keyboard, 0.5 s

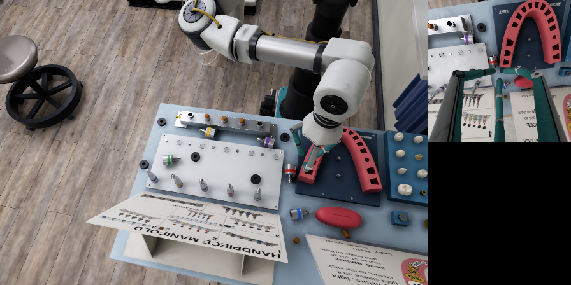R 190 728 314, 0 100 0, 67 0 -74, 22, tips 0 -18 199, 15 9 199, -15 8 199. Base. Camera 868, -7 89 45, 100 8 0

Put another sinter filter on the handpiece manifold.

> a10 f37 s77 k3 q6 j3 x6 thumb 0 -2 0 index 0 -1 0 middle 1 1 0
